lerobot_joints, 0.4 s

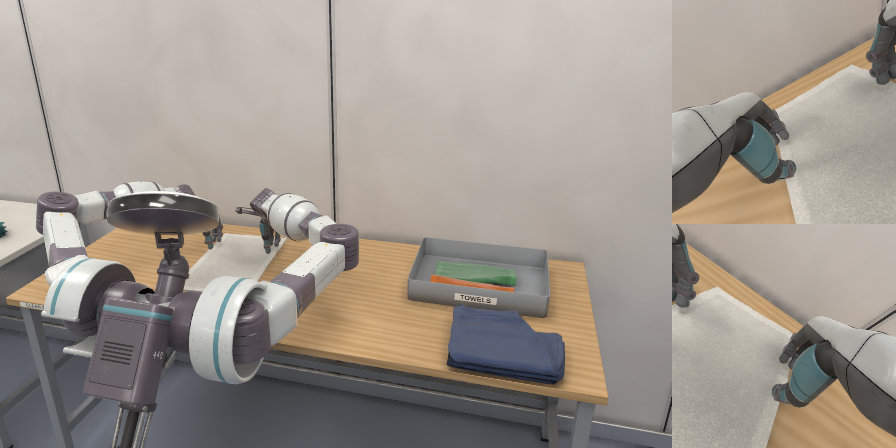R joints 127 15 -90 72 60 -66 58, 965 91 843, 1 5 -100, 99 10 2, 41, tips 21 27 153, 30 89 154, 6 89 155. L joints -37 131 66 85 75 -49 51, 943 321 845, 3 -6 -100, -100 -7 -3, 41, tips 21 -27 153, 30 -88 155, 6 -89 154. Torso joints 253. Base. Camera -904 -743 1799, 88 27 -40, 28 -96 -2
{"right_j1.pos": 127.5, "right_j2.pos": 15.0, "right_j3.pos": -89.7, "right_j4.pos": 71.5, "right_j5.pos": 60.1, "right_j6.pos": -65.5, "right_j7.pos": 58.3, "right_grip.pos": 35, "right_thumb_x.pos": 21.1, "right_thumb_y.pos": 27.2, "right_thumb_z.pos": 153.1, "right_index_x.pos": 29.8, "right_index_y.pos": 88.9, "right_index_z.pos": 154.2, "right_middle_x.pos": 5.8, "right_middle_y.pos": 88.6, "right_middle_z.pos": 154.6, "left_j1.pos": -36.9, "left_j2.pos": 130.9, "left_j3.pos": 66.2, "left_j4.pos": 85.0, "left_j5.pos": 74.6, "left_j6.pos": -48.5, "left_j7.pos": 50.5, "left_grip.pos": 34, "left_thumb_x.pos": 21.1, "left_thumb_y.pos": -26.9, "left_thumb_z.pos": 153.1, "left_index_x.pos": 30.2, "left_index_y.pos": -88.0, "left_index_z.pos": 154.9, "left_middle_x.pos": 6.0, "left_middle_y.pos": -88.5, "left_middle_z.pos": 154.3, "t1.pos": 253.0, "forward.pos": 0.0, "left.pos": 0.0, "turn_left.pos": 0.0}

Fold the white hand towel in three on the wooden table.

{"right_j1.pos": 126.1, "right_j2.pos": 15.0, "right_j3.pos": -90.0, "right_j4.pos": 71.6, "right_j5.pos": 58.7, "right_j6.pos": -64.6, "right_j7.pos": 58.9, "right_grip.pos": 35, "right_thumb_x.pos": 21.3, "right_thumb_y.pos": 27.3, "right_thumb_z.pos": 152.8, "right_index_x.pos": 29.8, "right_index_y.pos": 89.0, "right_index_z.pos": 154.1, "right_middle_x.pos": 5.8, "right_middle_y.pos": 88.7, "right_middle_z.pos": 155.1, "left_j1.pos": -38.9, "left_j2.pos": 130.8, "left_j3.pos": 66.8, "left_j4.pos": 85.0, "left_j5.pos": 72.7, "left_j6.pos": -47.5, "left_j7.pos": 51.5, "left_grip.pos": 35, "left_thumb_x.pos": 20.9, "left_thumb_y.pos": -26.8, "left_thumb_z.pos": 153.0, "left_index_x.pos": 30.2, "left_index_y.pos": -88.2, "left_index_z.pos": 155.0, "left_middle_x.pos": 6.2, "left_middle_y.pos": -88.4, "left_middle_z.pos": 154.1, "t1.pos": 253.3, "forward.pos": 0.0, "left.pos": 0.2, "turn_left.pos": 0.0}
